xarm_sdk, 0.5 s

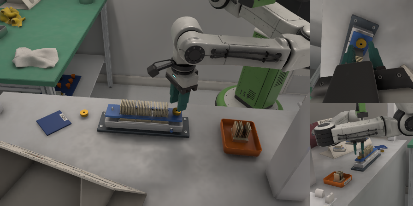R 651 197 111, 0 0 -100, 6 100 0, 33. Base. Camera 1036 653 608, -42 -64 -65, -85 52 4
arm.set_servo_cartesian([651.4, 197.2, 110.7, 179.9, -0.1, 176.7])
arm.set_gripper_position(299)
base.move(0.0, 0.0, 0.0)

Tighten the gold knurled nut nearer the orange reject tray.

arm.set_servo_cartesian([651.8, 197.3, 113.4, 180.0, -0.1, 237.5])
